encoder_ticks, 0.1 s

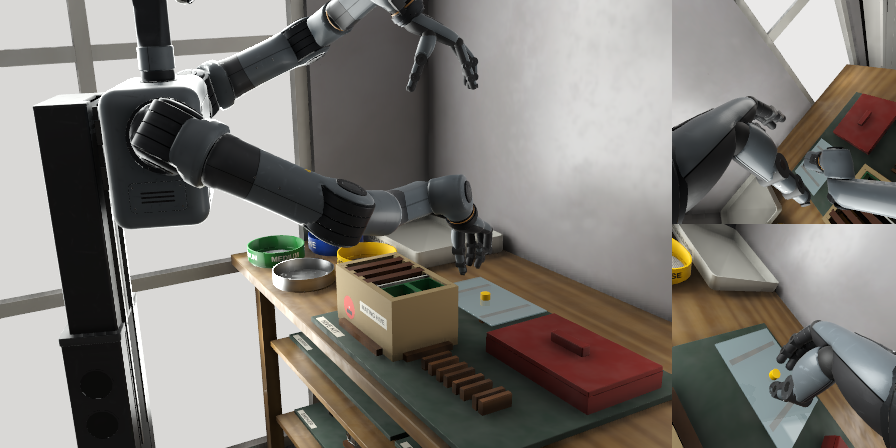R joints 59 28 -68 78 54 -42 20, 658 55 122, 3 6 -100, 70 71 6, 28, tips 17 24 123, 26 69 125, 6 69 125, -13 40 67. L joints 102 45 -58 80 -107 94 -126, 581 -9 519, 0 0 -100, -100 0 0, 96, tips 17 13 122, 29 -106 123, 6 -107 125, -18 -107 121. Torso joints 790. Base. Camera 217 -1350 659, 11 95 -29, 99 -12 -4
2721,2364,1271,2930,2663,1565,2276,28,17,24,123,26,69,125,6,69,125,-13,40,67,3209,2563,1390,2960,836,3118,619,96,17,13,122,29,-106,123,6,-107,125,-18,-107,121,790,0,0,2048

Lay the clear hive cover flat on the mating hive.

2724,2250,1261,2764,2542,1577,2408,28,17,24,123,26,70,125,6,69,125,-13,40,67,3209,2564,1390,2960,836,3117,619,96,17,13,122,29,-106,123,6,-107,125,-18,-107,121,790,0,0,2048
